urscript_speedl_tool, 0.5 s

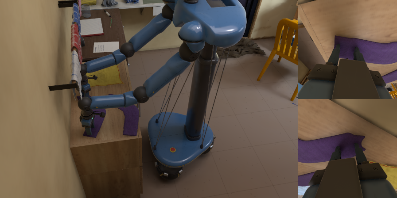R -422 1305 1326, -6 100 -6, -71 0 70, 45. L -339 1305 1046, 0 100 0, 17 0 99, 45. Base. Camera 2124, 1 71 71, 100 -1 0

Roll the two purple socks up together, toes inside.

speedl(in_tool([0.000, 0.000, 0.011, 0.01, 0.00, 0.00]), a=5) # right
rq_move(133) # right
speedl(in_tool([0.001, 0.000, 0.010, 0.00, 0.00, 0.00]), a=5) # left
rq_move(134) # left
set_base([0.000, 0.000, 0.000])
